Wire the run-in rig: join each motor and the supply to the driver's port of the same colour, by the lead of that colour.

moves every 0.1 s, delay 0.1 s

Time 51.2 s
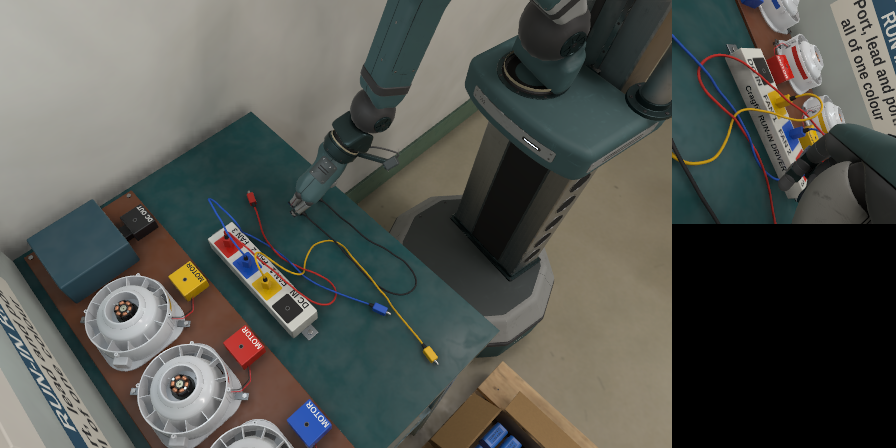C558 R485710392471593524436500423028t515517625i515576625m506543574e548577418

R497517508500502500500
R498509504
hold
hold
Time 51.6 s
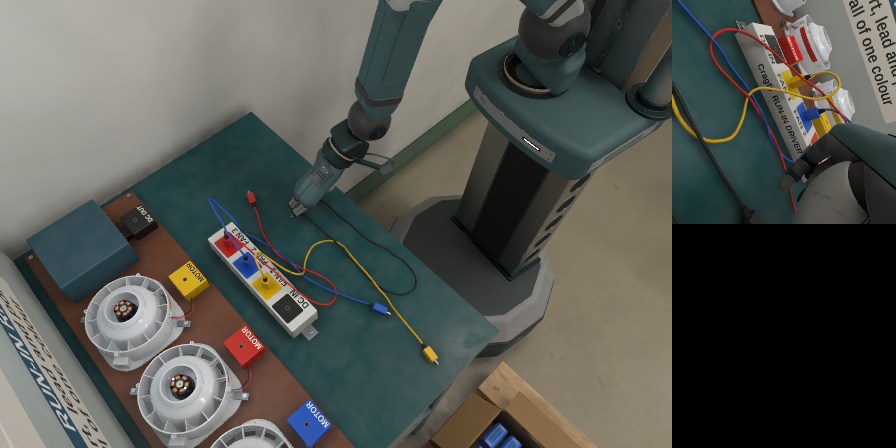C558 R484717396472593524434500425028t515517625i515576625m506543574e541582417

hold
R498503502500501500500t500505500i500495500
R495508504
R494512504500501500500t500505500i500495500
R494514504500502500500t500505500i500495500
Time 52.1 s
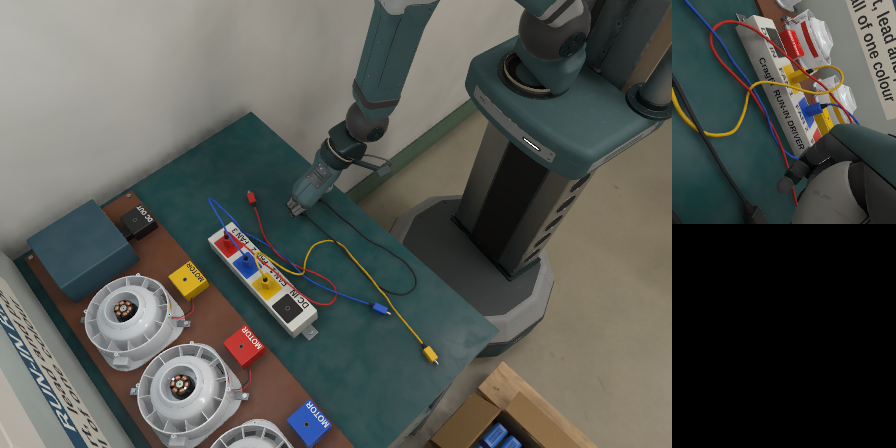C558 R483718396473593525433500426023t515520625i515573625m506543574e539584417

R496514504i500495500
R497511503t500504500i500495500
R498508502t500505500i500495500
R500505501t500505500i500495500
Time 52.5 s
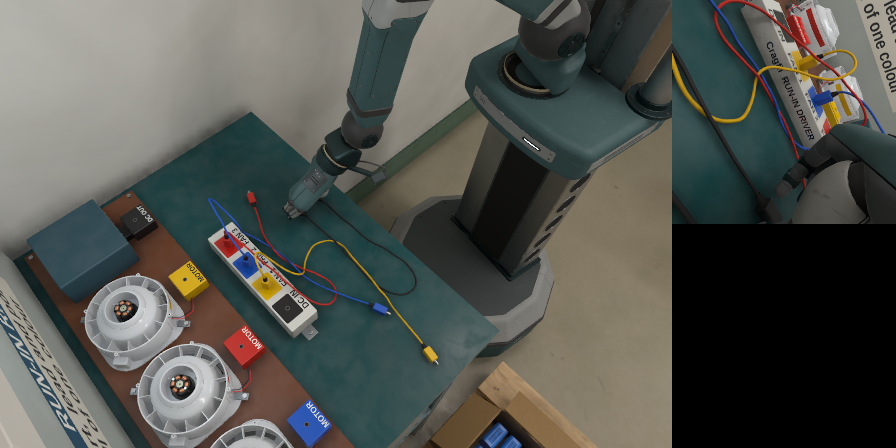C558 R481724398473593525432500427014t516526625i515567625m506543574e535589417

R500503500t499505500i500495500
R500501500t500505500i500495500
Rt500506500i500495500
Rt501506500i501494500
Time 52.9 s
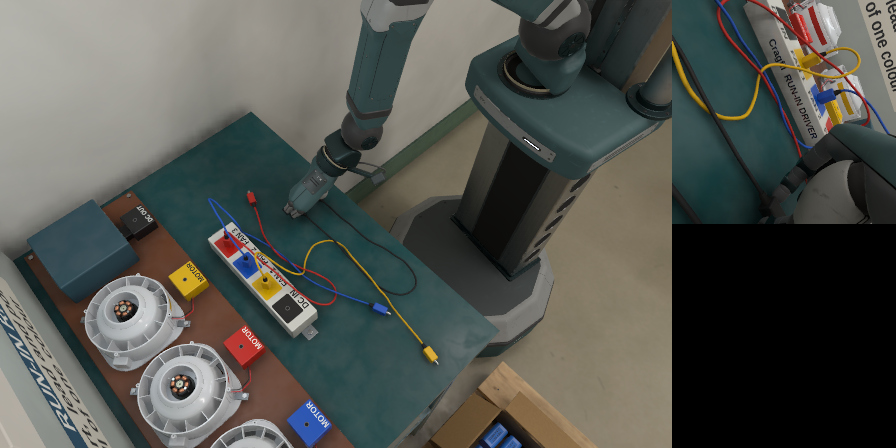C558 R481725398473593525432500427007t515531625i515562626m506543574e534590416

Rt501506500i501494500
R500501500500499500500t500502499i500497499
R501502499504494504500t501504498i501496498m500500499
R501502498507488509500m500500497
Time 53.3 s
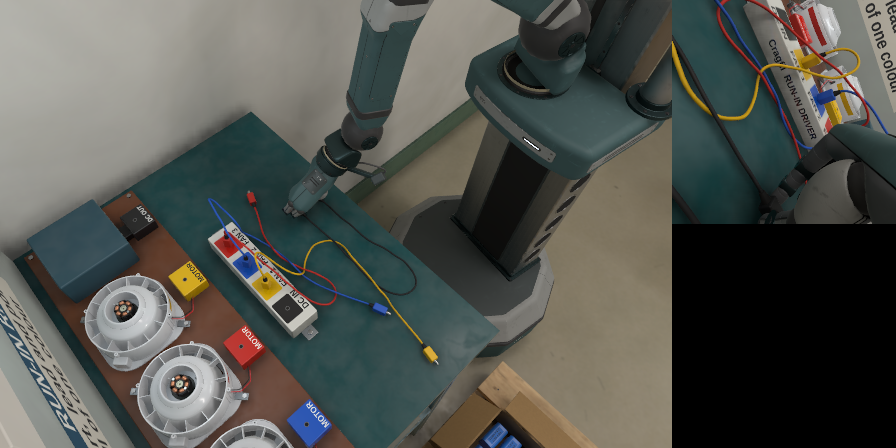C558 R481725398471592526433500426003t515533625i516559626m506544574e534590416

R502502497509485512500
R501503497511484515500t500504499m500500497
R501503497511484517500
R501503497510486518500
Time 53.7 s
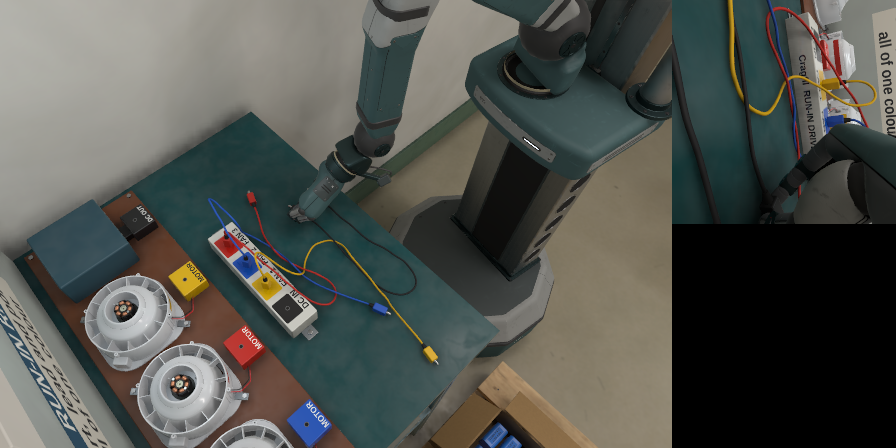C558 R480725397448580529451500413003t515533624i516559625m506544571e532593414

R500503497508488518500
R500503497507491516500
R500502499504495510500
hold
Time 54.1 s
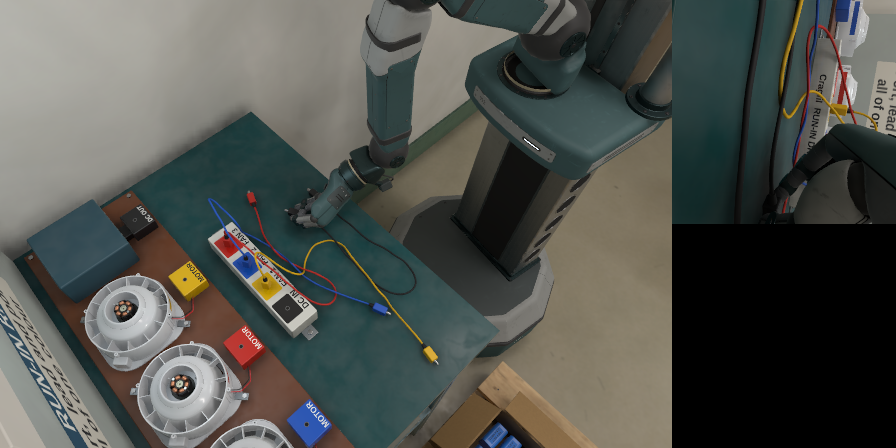C558 R480726396427563527465500406003t515533624i516559625m506544570e527601410

hold
R500500500500500500500
Rt501506499i500496499
Rt502511497i501491497m500500499
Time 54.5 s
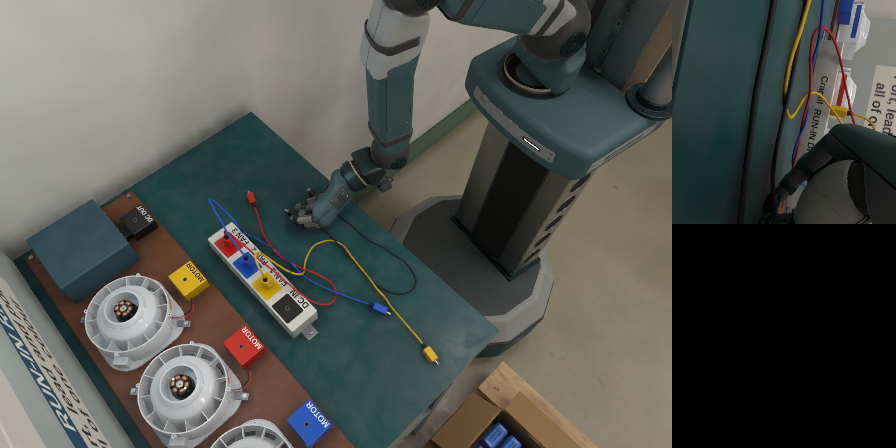C558 R480726396425560527466500406003t515533624i516559625m506544570e527602410

R500498500t502516495i502486495m500500497
R500491499t503517494i503484494
R500481497m500500497
R499467492496501498500t502516495m500500497
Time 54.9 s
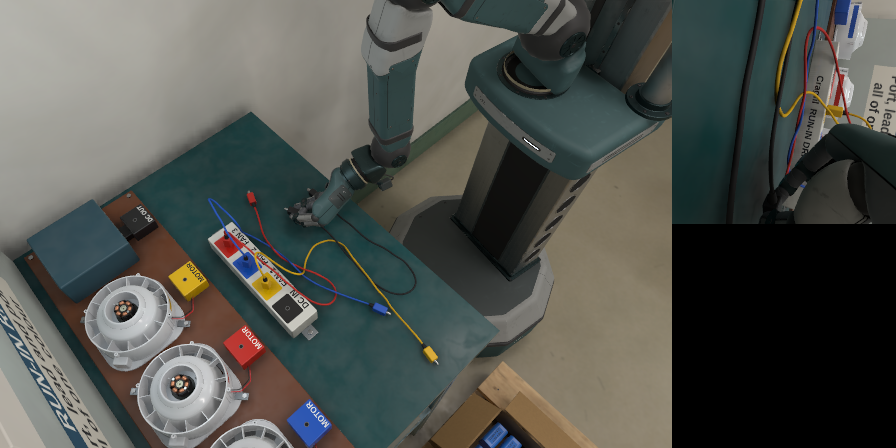C558 R480724396425560527466500406001t515535624i516558625m506544568e527601410

R499457486492503495500m500500497
R498455479486506491500m500500497
R498458475480510488500
R497463473477512486500
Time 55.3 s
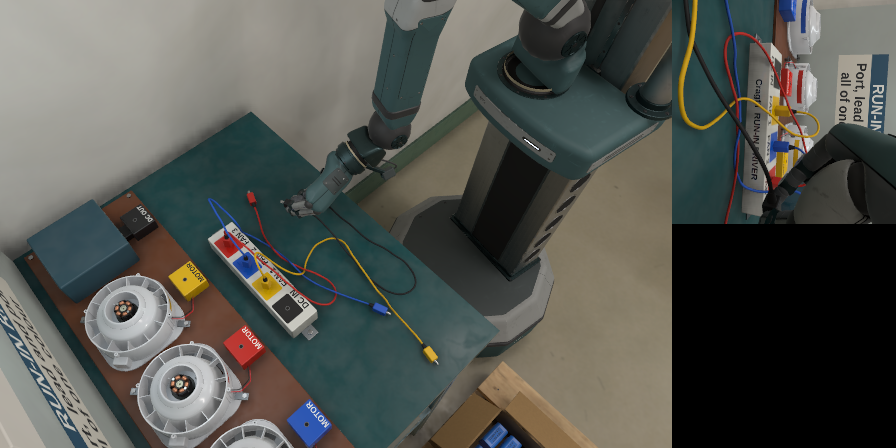C558 R480708390431569522462491408001t515535624i517559625m506544565e540585413

R497468473477513486500t502517494i502482494m500501499
R496473474477514485500t503521492i503479492
R496478474477514485500t503524490i504476489
R497482473477514485500t504527488i504473487
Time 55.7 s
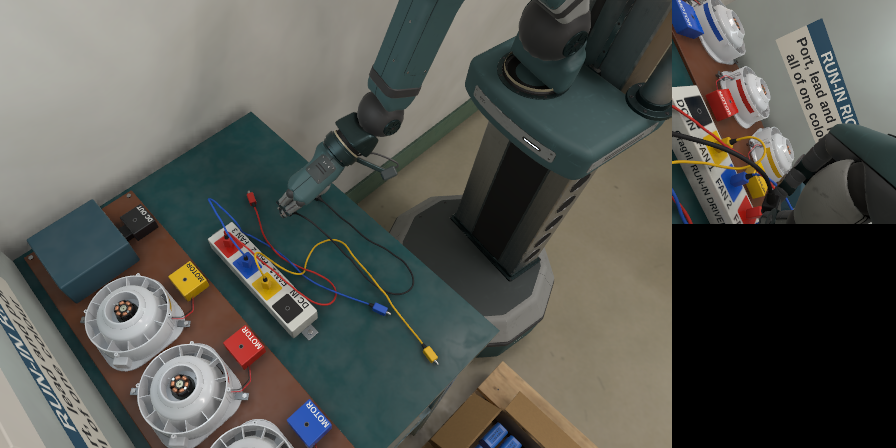C558 R479693376454589504438471427001t515535624i518558626m506545563e552575416

R497484474477515485500t505530486i503470484
R497487474477515484500t507533484i506468483
R498491474478515484500
R498496474478515484500
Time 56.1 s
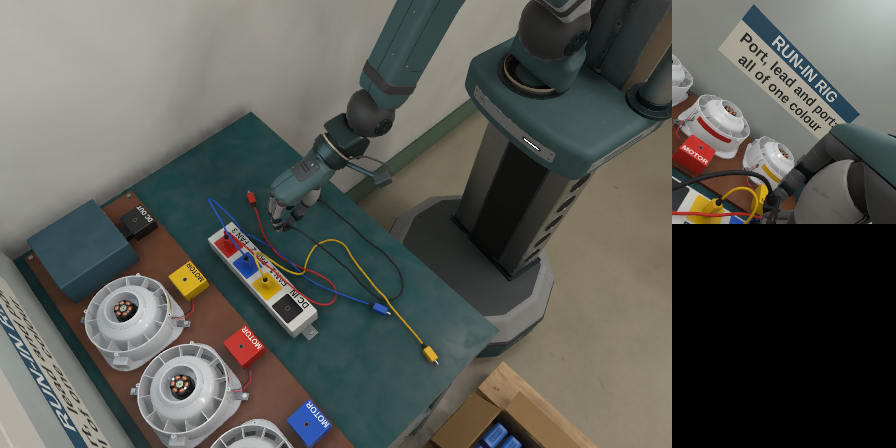C558 R478687364474595481417468455001t514536624i516558625m506545563e555573416

R498500474478516484500
R497505474479516483500
R497511474480516483500
R499523474481515485500
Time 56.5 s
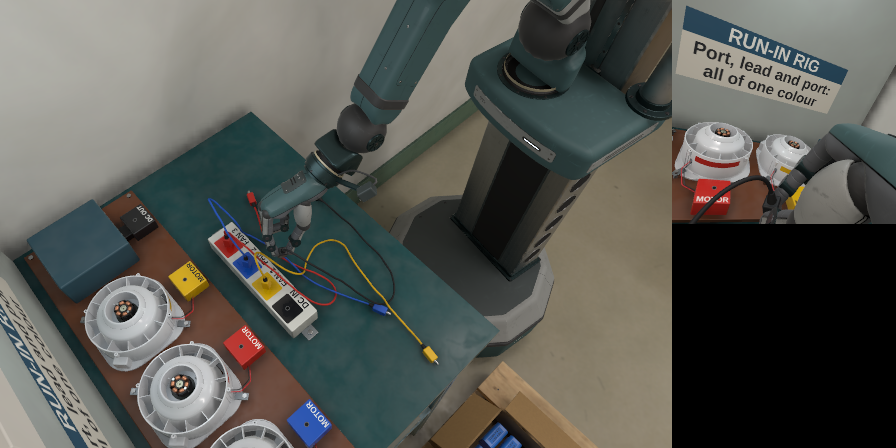C558 R478688352490589455403482485001t515536624i516558625m506545563e553575412

R499533477484512487500
R499537483490507492500
R500536490t506530486i506471485
R500528496t506529487i506472486m500500499
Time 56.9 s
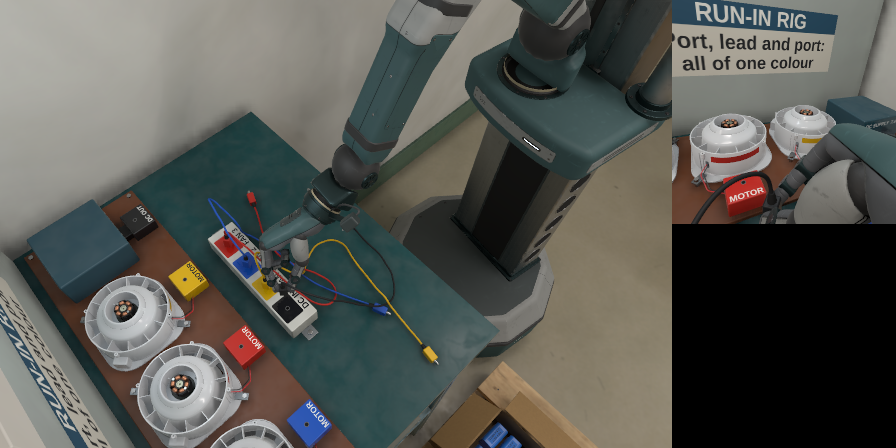C558 R478701342496580440400497502001t515536624i516558625m506545563e545585403

R500519499t505522491i504479491
R500510500500500500500t504516494i503485494
hold
Rt502516494
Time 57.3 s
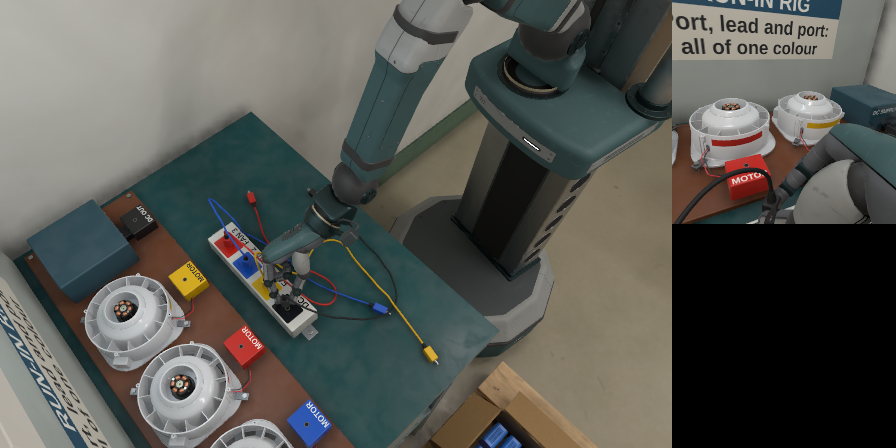C558 R478709341496580440400497502001t516535624i516558625m506545562e541592400

R500499501
hold
hold
R501501501499501500500
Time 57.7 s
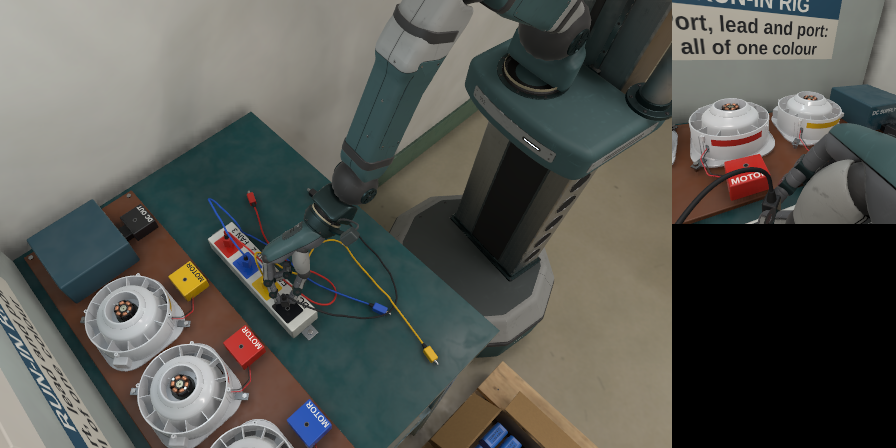C558 R478709341496580440400497502001t516535624i517558626m506545562e541591400

R501503501497501501500
R501504502497502501500
R501504502496502501500
R501505501
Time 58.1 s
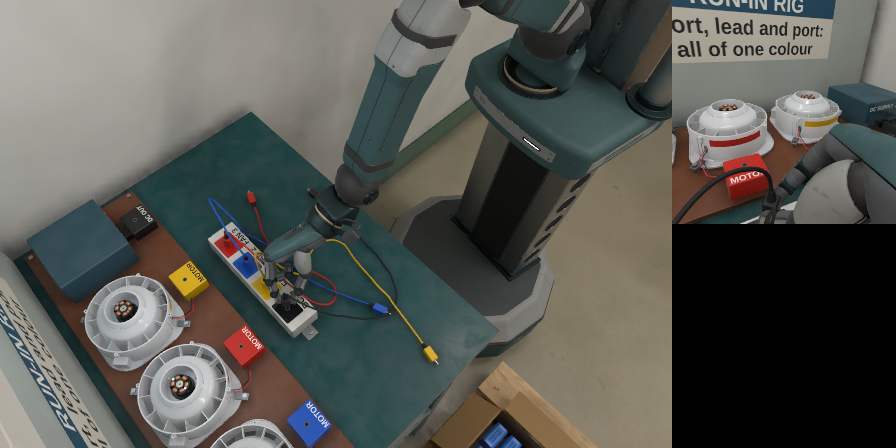C558 R478710342494577437400496504001t516535624i517558626m506545562e540593399

R500506501498501501500
R500505500
R500505500
R500505500
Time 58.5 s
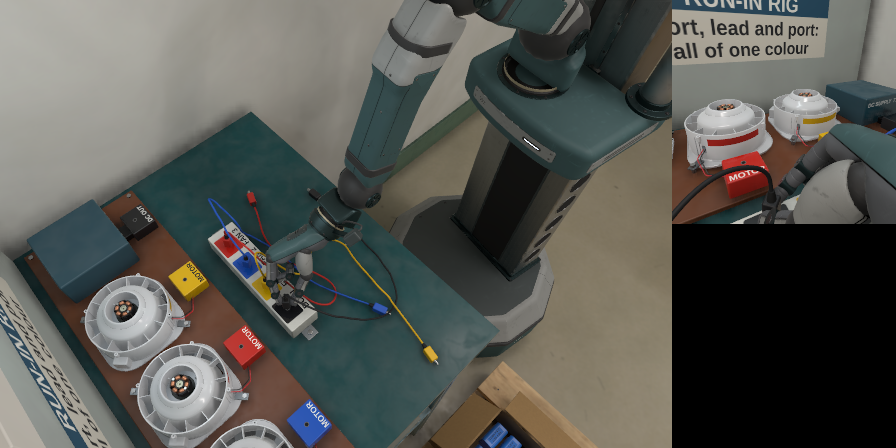C558 R478712342493575435400495505001t516535624i517558626m506545562e539595398

R500505501
hold
R500502500t502519493i502480492m500500501
Rt502522492i503477490
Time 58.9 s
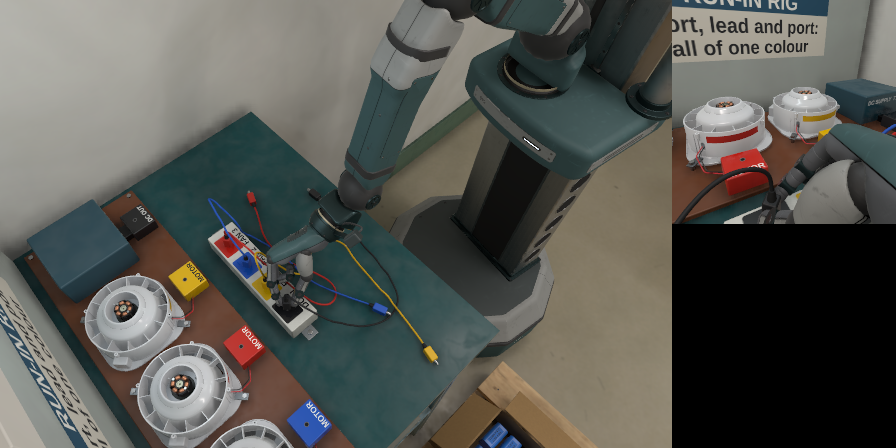C558 R478713342492575435400495505001t516535624i517558625m506545562e538596398

Rt503525489i505474488
Rt503528487i506472486
Rt504531485i506469483
Rt504532484i507467482
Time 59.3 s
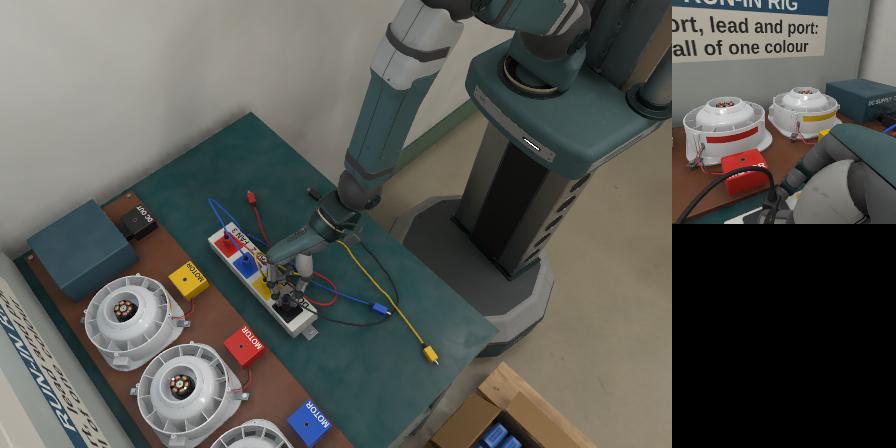C558 R478713342492575435400495505001t516536624i516558625m506545563e538596398

hold
R501503500501500499500
R501506500500501498500
R502508501500501497500
R503510501501501496500
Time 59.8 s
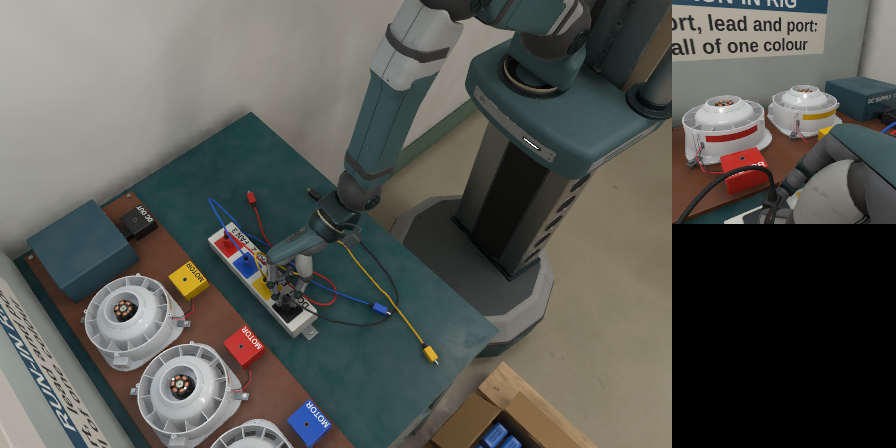C558 R478714342493575435400495506000t517536624i516558625m506545563e538596398

R503511501501501496500t503531485
R504513500500501496500
R504514500501501496500
R504514500
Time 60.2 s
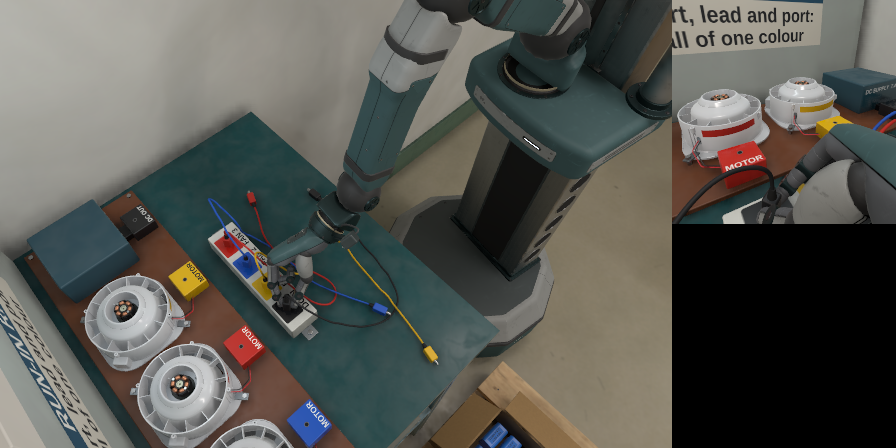C558 R478716342494575434400500508000t519537624i516558625m506545563e537597397

R505513501501500498500
hold
R503507500502499500500
R501500499502498503500
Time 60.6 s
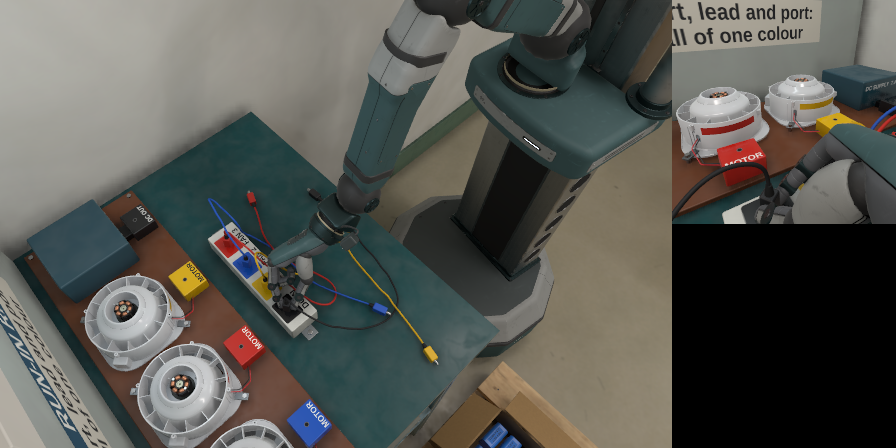C558 R478716342494575434400500508000t521537623i516559625m506545563e537598397

R500498499501498503500
hold
hold
Rt499521492i504478491
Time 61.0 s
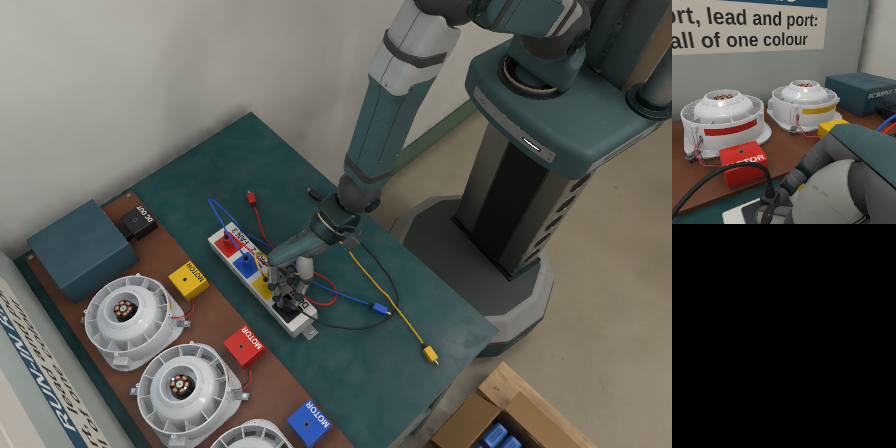C558 R478716342493576435400496506000t520537624i516558625m506545563e537598397

R500500500t500506498i501493498
Rt500499500i500501500
R500498500t500497500i499503500
R501489504t499495500i499505500
R502477509500501500500t497482500i499517499m500501503
R502463515500502500500t496484500i500515499m500499507
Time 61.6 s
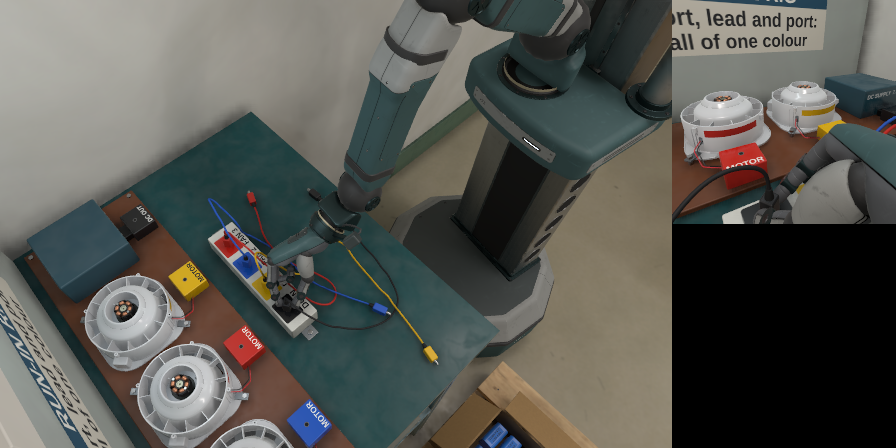C558 R478714343493576435400496506006t520533624i515562626m506545563e538596398

R503453522501502500500i500510500m500499504
R506454531508499503500i500502500m500499507
R509463539515494507500t498499500
R510478541520489509500m500500505
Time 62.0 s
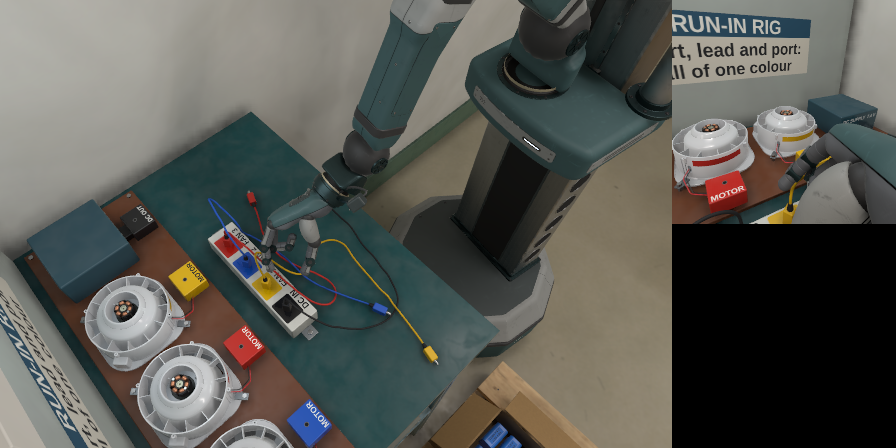C558 R479698351491577437400495508028t517518624i515577625m506544568e548581409

R510493540524486509500m500500502
R510504537525485509500
R510510535525484508500
R510515534525483508500
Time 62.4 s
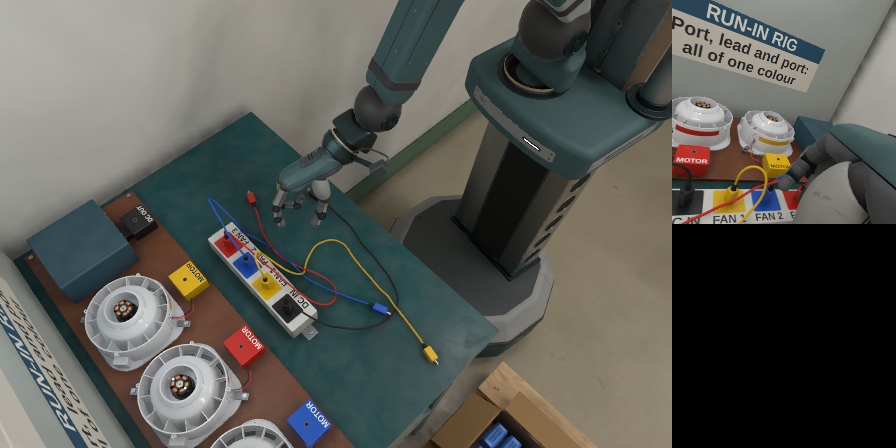C558 R484691369488592462402482488028t515517624i515576625m506544574e555572418

R510519533525482507500
R509522532524482507500
R509524532524482506500
R509525530523482505500
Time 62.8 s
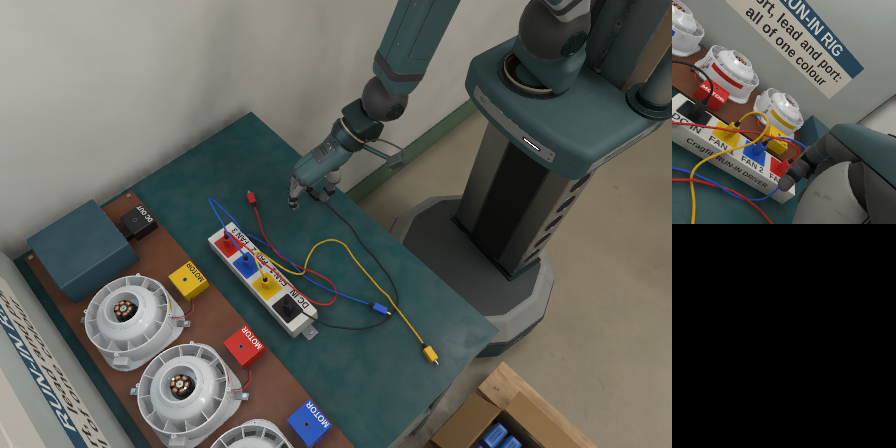C558 R488698385482598493412481456028t515517624i515576625m506544574e554572421

R509526528521483505500
R507525524518486504500
R506522520514489503500
R503518515509494501500
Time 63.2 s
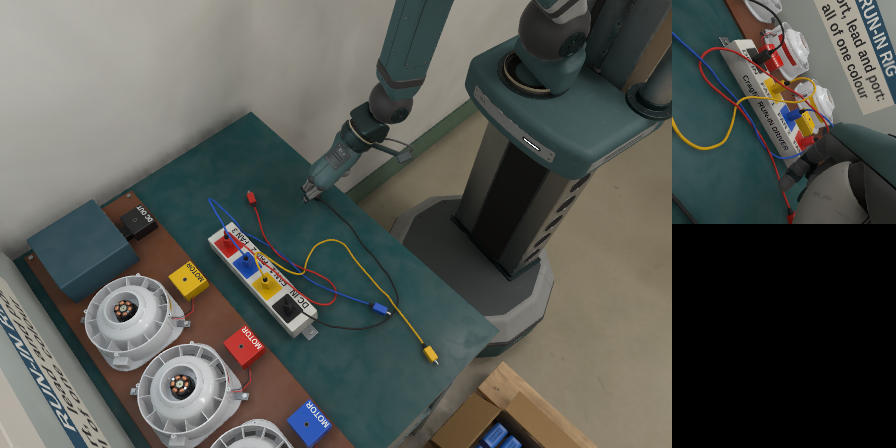C558 R492710400471593521430495429028t515517624i515576625m506544574e547577421

R501514510504498500500
R500508506
R500502502501500501500
hold
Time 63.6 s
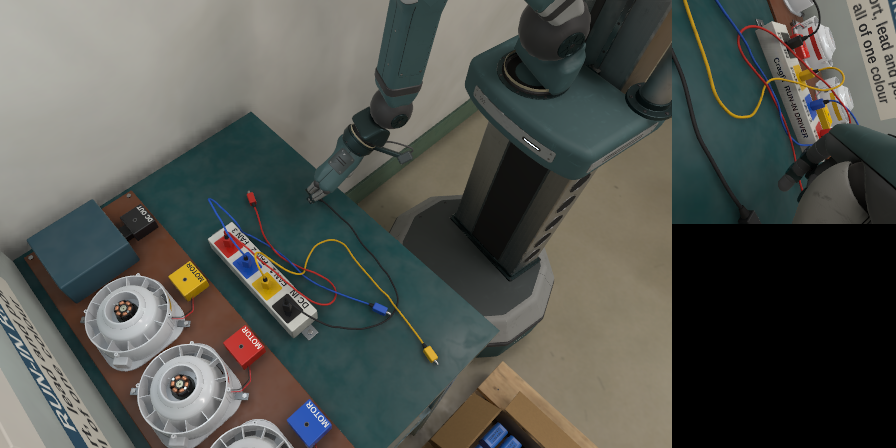C558 R493716404469591527434500425028t515517624i515576625m506544574e542581420

R500500500500500500500
Rt500505500i500495500
R498504502
R496508504501500501500i500495500
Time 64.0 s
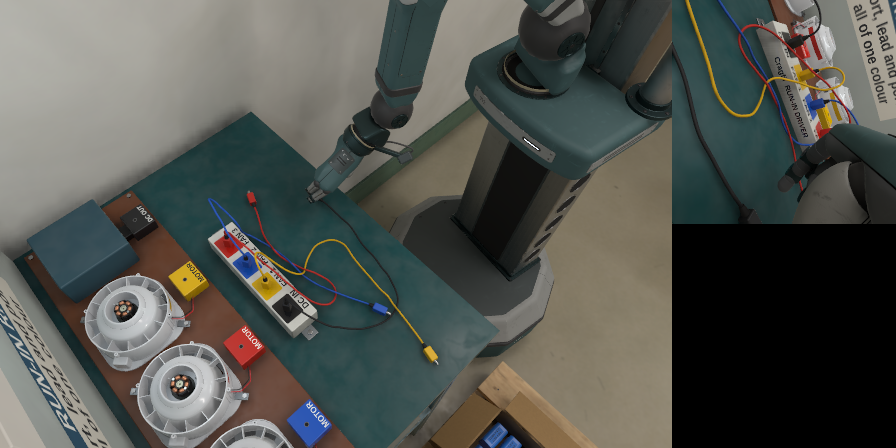C558 R492717405468591527435500424024t515519624i515574625m506544574e542581420

R495512505t500504500i500495500
R495514505501500501500
R496514504501500501500t500503500i500495500
R497512502t500503500i500495500
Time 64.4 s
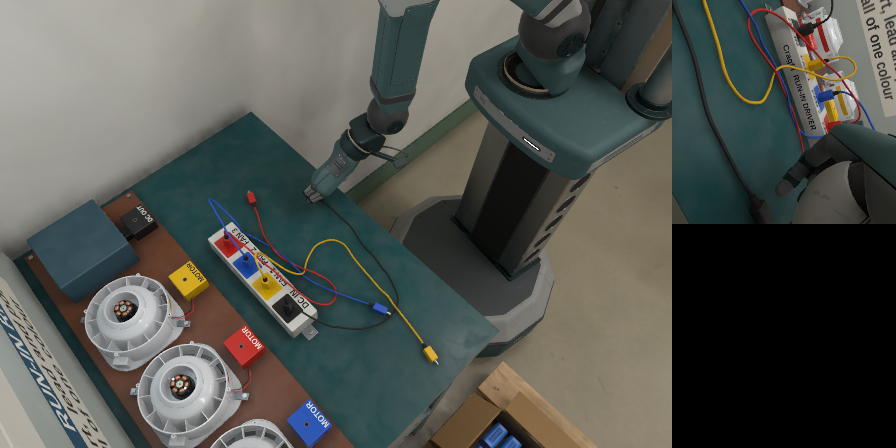C558 R491721407467590529434500425018t515523624i515569625m506544574e537585420

R499508501t500504500i500495500
R499505501t500504500i500495500
Rt500504500i501495500
Rt500504500i501495500
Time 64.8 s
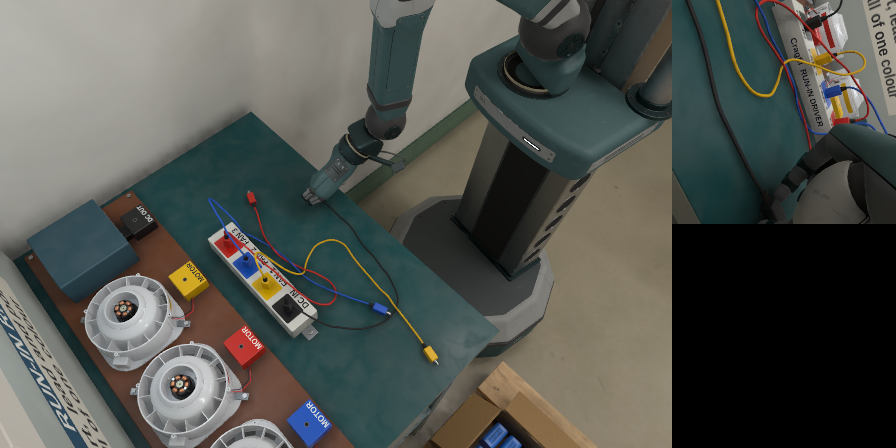C558 R489725407466589529434500425011t515527624i515563625m506544574e533589419

Rt500504500i501494500
R501502501t500504500i501494500
Rt500504500i501493499
R501502501501499500500t500504500i501492499
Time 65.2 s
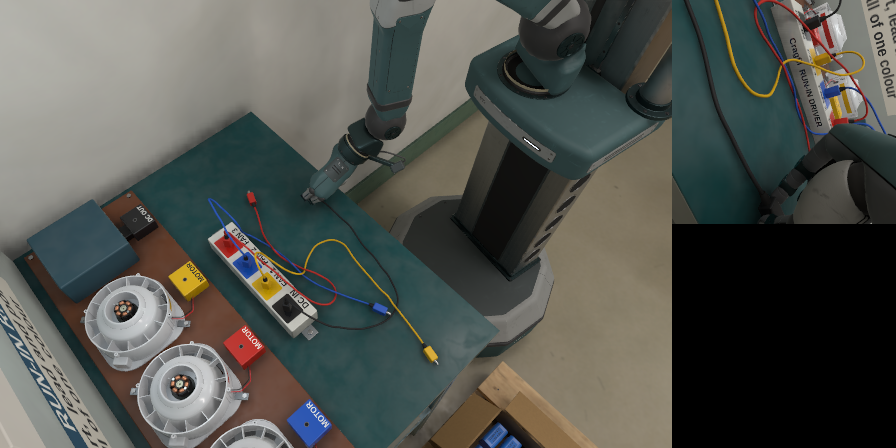C558 R489725407466589529434500425005t515532624i516560626m506544574e533589419

R501503500505494505500t500501500i501495499
R502504499509488511500t500502499i501494498m500500499
R502504497511484515500i501496498m500500498
R502505496512484518500m500500497
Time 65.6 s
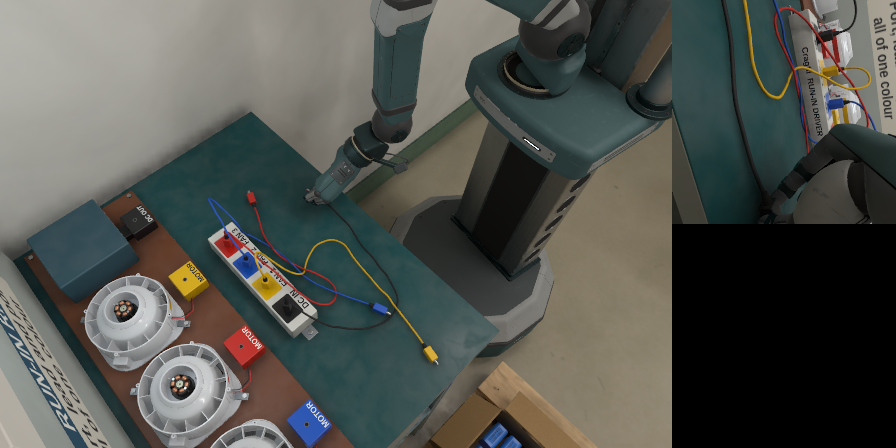C558 R489725407455584531442499419004t515532625i516557626m506544574e532591418

R501505497511486519500
R501504497509489518500
R500503498506493511500
R500501499
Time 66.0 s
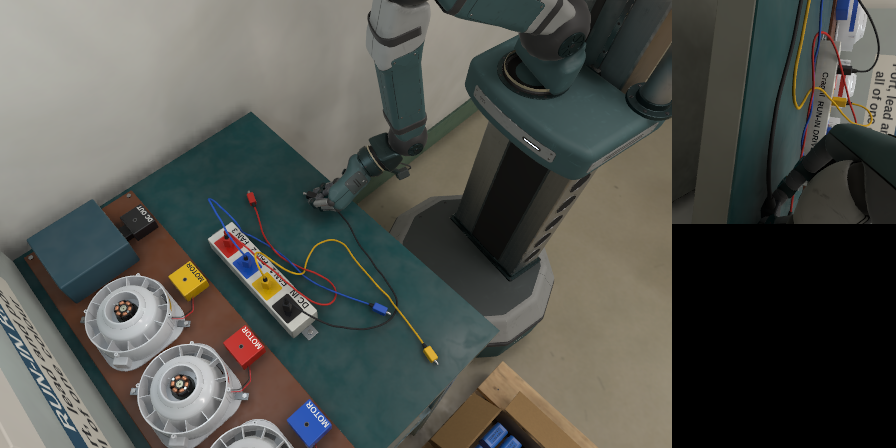C558 R489726406427562530461499408004t515530625i516556625m506544571e526602413

hold
hold
Rt502512497i501494498m500500499
R499499499t503521493i502484494m500500498
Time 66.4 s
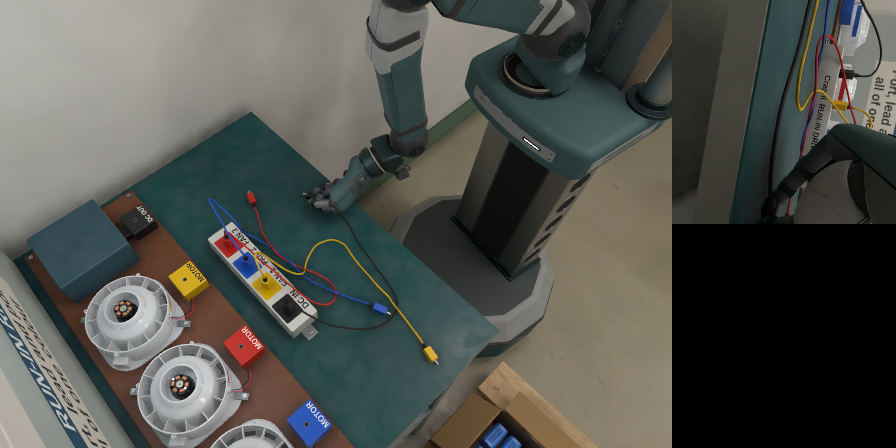C558 R489726406426560530462500408005t515530625i516556625m506544571e525603413

R498491499t504529488i504476489m500500497
R495481499499501500500t504525490i505476490m500500497
R485471498495504498500t502517495i503483494m500500497
R473466496490508496500t502515495i503484494m500500497
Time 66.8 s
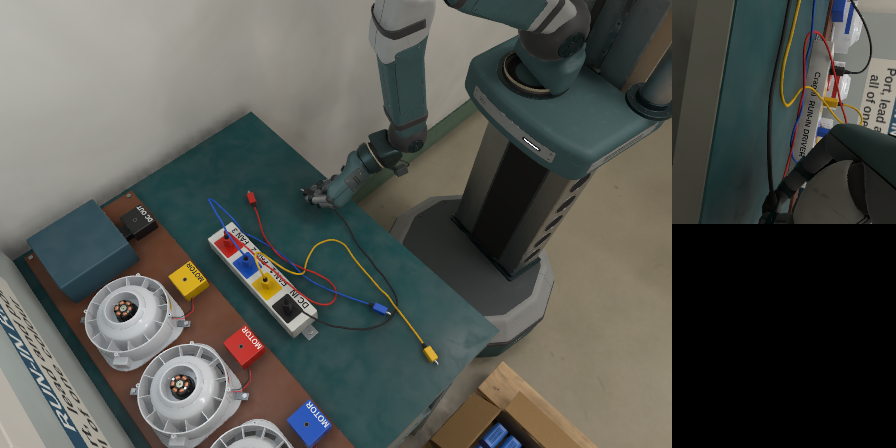C558 R488722405426560530462500408001t515534624i516557626m507544568e527599414

R463469494484512493500m500500497
R457474493480515491500m500500497
R456480493478517490500
R457484494477518490500t503519493i503480492m500501498
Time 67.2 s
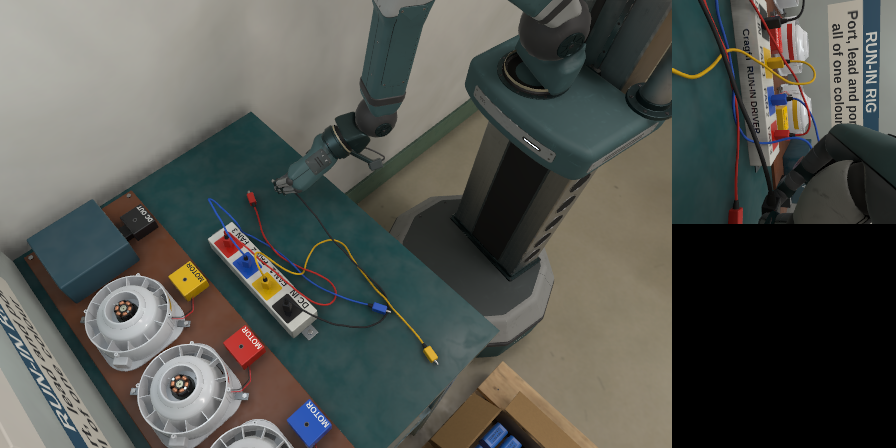C558 R471708402440576526443483420002t515533624i517557626m507544564e536586420

R457488495477518491500t503517494i503482493
R457491494477518491500t503521493i502479491
R457493494476518491500t503524490i501476488
R458494495477518492500t505527489i501472486
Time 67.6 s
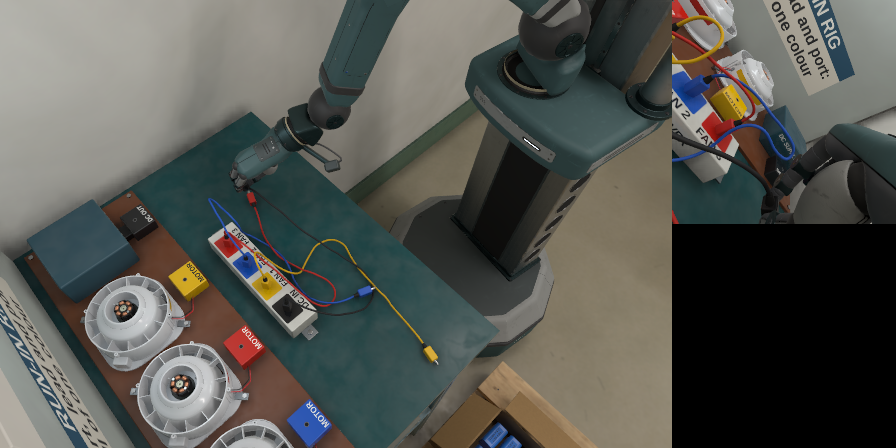C558 R452704399459590511420470448001t514534624i520556626m507545562e536585422

R458496495477518492500t507529487i503470484
R458498496476519493500t508533484i505467481
R457499496476519493500t508533484i506468482
R457500496477519493500t508533484
